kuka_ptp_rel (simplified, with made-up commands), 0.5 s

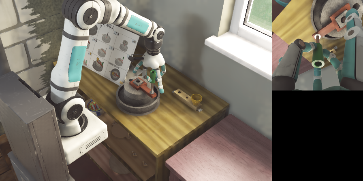R joints 1 13 115 0 51 3, 524 -7 214, 1 0 -100, 100 -7 1, 19, tips 0 -16 145, 93 -30 144, 11 15 146, -11 14 146, -97 -32 142. Torso joints 682. Base. Camera -381 -832 1199, 53 54 -66, 72 -70 0

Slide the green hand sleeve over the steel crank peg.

PTP_REL {A1 0.08, A2 0.40, A3 0.21, A4 0.01, A5 -0.61, A6 -0.09}
GRIP(4.1)
